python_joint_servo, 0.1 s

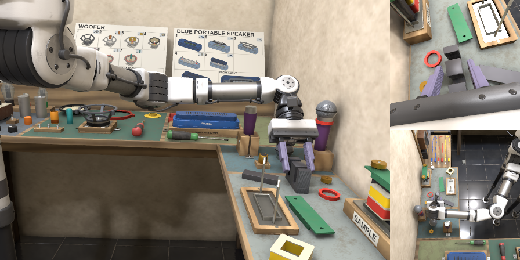R joints -52 72 81 76 64 89 85, 781 -4 45, -20 -68 -70, -95 30 -2, 48. Torso joints 634. Base. Camera 316 -563 329, 32 90 -29, 94 -32 5
arm.servo_j([-0.911, 1.260, 1.416, 1.326, 1.120, 1.551, 1.487])
arm.gripper.move(0.048)
torso.move(0.634)
base.move(0.000, 0.000, 0.000)

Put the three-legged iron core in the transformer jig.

arm.gripper.move(0.008)
